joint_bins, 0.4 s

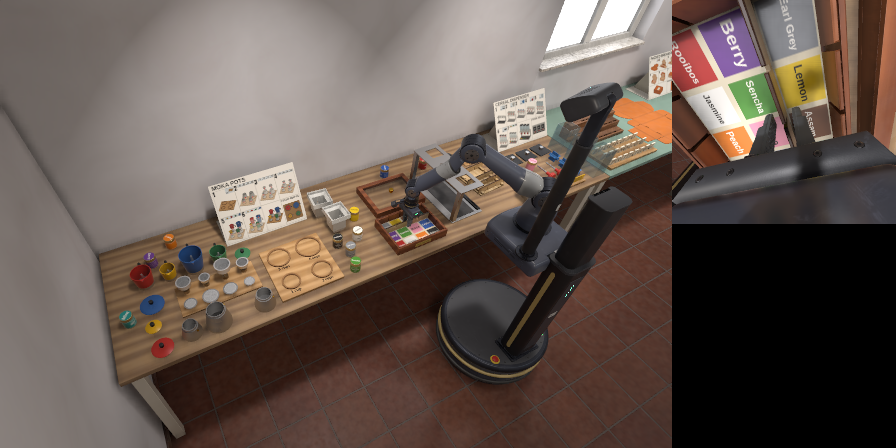R joints -45 71 67 0 42 134, 443 380 38, 0 0 -100, 100 1 0, 26. Torso joints 589. Base. Camera -679 1373 1510, 62 -32 -72, -45 -89 1

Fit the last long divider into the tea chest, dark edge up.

128 117 133 128 135 128 60 128 128 128 128
